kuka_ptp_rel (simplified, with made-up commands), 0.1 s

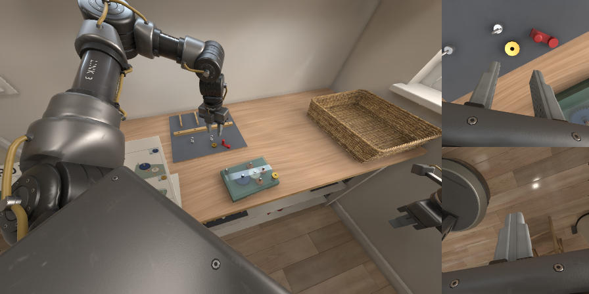R joints 121 40 -124 120 -67 13 -57, 463 -292 961, 1 0 -100, 69 -73 0, 0. L joints 119 41 -127 111 -67 15 -18, 493 327 952, 0 0 -100, 11 -99 0, 38. Torso joints 697. Base. Head 33 49. Camera 114 44 1390, 55 36 -75, 55 -83 0

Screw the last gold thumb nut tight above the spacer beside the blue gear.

R: PTP_REL {A1 0.06, A2 0.01, A3 0.04, A4 0.20, A5 -0.02, A6 -0.05, A7 0.19}
L: PTP_REL {A1 -1.13, A2 0.21, A3 -0.18, A4 -0.01, A5 0.61, A6 -1.15, A7 -0.14}
